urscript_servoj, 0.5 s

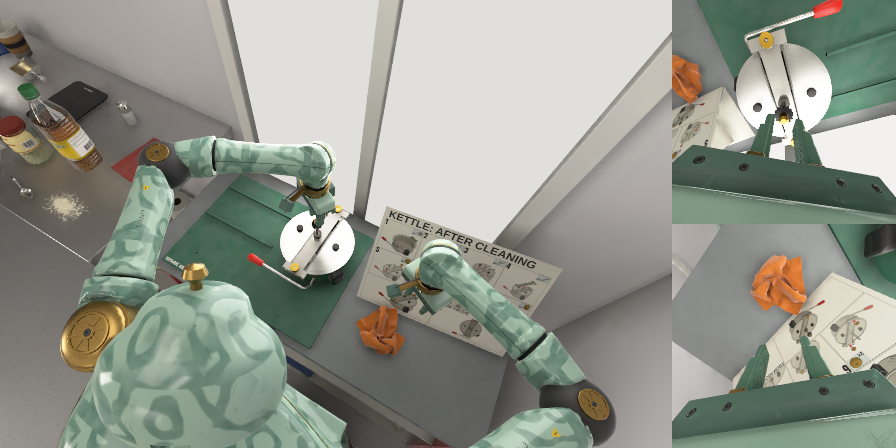R joints 98 39 -95 106 120 -103 128, 472 -164 169, 1 0 -100, 48 88 0, 44. L joints 109 31 -103 90 130 -100 58, 529 152 216, 0 0 -100, 50 87 0, 26. Torso joints 308. Base. Camera 120 -118 966, 47 24 -85, 50 -87 2
servoj([1.7071, 0.6847, -1.6553, 1.8572, 2.0892, -1.7925, 2.2381]) # right
rq_move(152) # right
servoj([1.9068, 0.5433, -1.7933, 1.5756, 2.2673, -1.7397, 1.0189]) # left
rq_move(195) # left
set_torso([0.308])
set_base([0.000, 0.000, 0.0000])

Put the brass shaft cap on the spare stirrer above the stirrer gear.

servoj([1.9736, 0.7425, -1.7954, 1.7055, 2.3165, -1.8078, 0.9810]) # left
rq_move(150) # left
set_base([0.000, 0.000, 0.0002])
